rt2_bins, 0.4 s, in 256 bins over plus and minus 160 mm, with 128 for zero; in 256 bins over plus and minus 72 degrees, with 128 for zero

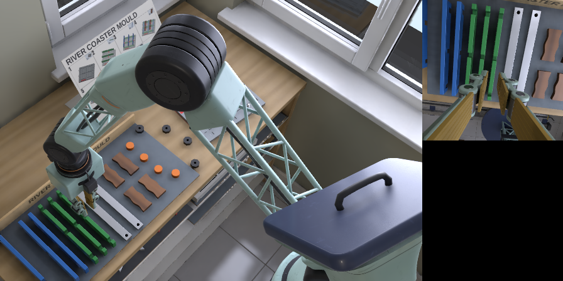R 673 234 961, 0 -1 -100, -1 -100 1, 21. Camera 72 567 2289, 30 -47 -83, -76 -65 9

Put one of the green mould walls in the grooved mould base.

0 127 129 109 128 128 128 225
